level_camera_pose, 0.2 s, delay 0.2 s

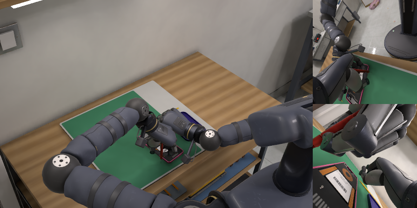R 26 959 978, -51 64 58, -65 -73 22, 0, tips 35 65 102, 21 42 64, 5 40 64, -10 38 59, -22 38 55. L 38 955 827, -13 99 9, -99 -13 -1, 0, tips 17 -37 106, 19 -57 108, 6 -45 66, -10 -42 59, -21 -41 53. Base. Camera 1796, 2 66 75, 100 -2 0
R506740494449564558435427522000t500500500i500500500m500500500r500500500l500500500 L509739457487599509401487499000t500500500i500500500m500500500r500500500l500500500 B500500500

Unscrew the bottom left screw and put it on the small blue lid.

Rt499500500i500500501 Lt500497499i501504498m500500499r499499498l500500499
